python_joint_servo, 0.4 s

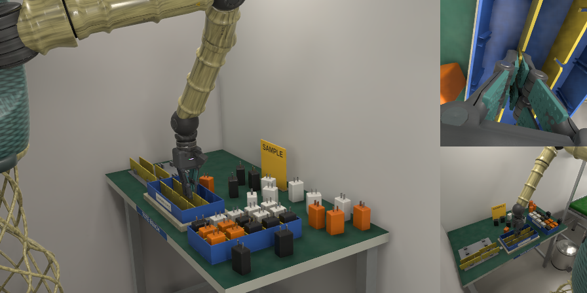R joints 105 34 28 114 -102 -36 9, 591 -233 51, 0 0 -100, -94 35 0, 2. Torso joints 847. Base. Camera -499 -1354 674, 71 64 -29, 66 -75 -5
arm.servo_j([1.825, 0.593, 0.483, 1.986, -1.785, -0.628, 0.160])
arm.gripper.move(0.002)
torso.move(0.847)
base.move(0.000, 0.000, 0.000)

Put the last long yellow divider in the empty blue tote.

arm.servo_j([1.831, 0.594, 0.482, 1.990, -1.781, -0.628, 0.158])
arm.gripper.move(0.012)
torso.move(0.844)
